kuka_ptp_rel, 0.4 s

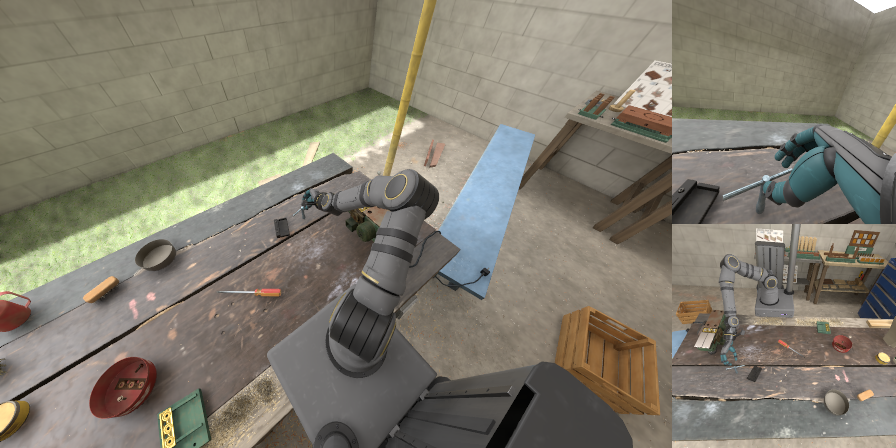R joints 70 57 47 107 -6 -16 0, 568 -180 902, 45 38 -81, 77 -62 14, 28, tips 13 20 104, 20 60 105, 5 61 105. Torso joints 593. Base. Head -38 52. Camera -1 111 1559, 49 -39 -78, -62 -78 0

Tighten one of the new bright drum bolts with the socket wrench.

PTP_REL {A1 -5.11, A2 2.76, A3 1.29, A4 -12.56, A5 -13.56, A6 20.56, A7 -13.47}
GRIP(21.7)
SET_thumb({thumb_x 0.3, thumb_y 1.7, thumb_z -0.5})
SET_index({index_x 0.0, index_y -1.9, index_z 0.2})
SET_middle({middle_x 0.0, middle_y -1.5, middle_z -0.1})
